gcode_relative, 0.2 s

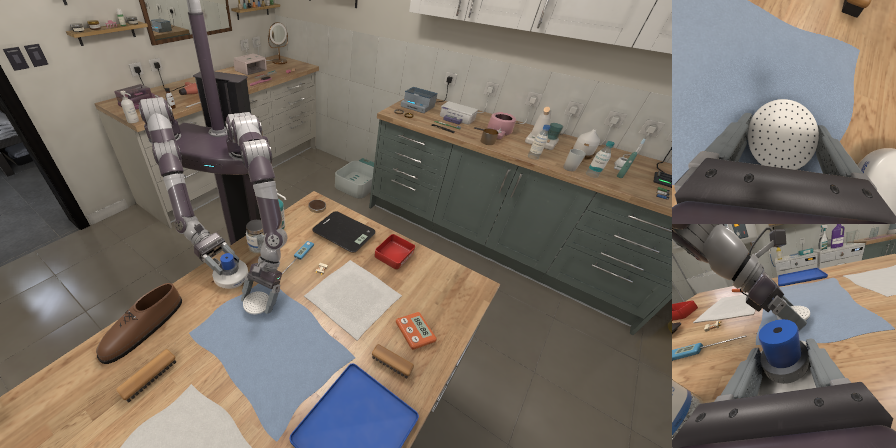R 491 318 65, 36 88 -30, 93 -37 1, 61. L 582 467 25, 56 -12 -82, -21 -98 1, 86. Base. Camera 1187 881 960, -74 -19 -65, -28 96 3

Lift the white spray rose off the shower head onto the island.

T1 G91 G1 X0.0 Y0.0 Z0.0 A0.0 B0.0 C0.0 S51.2
T2 G91 G1 X0.8 Y-0.2 Z0.1 A0.2 B-0.3 C0.0 S76.1
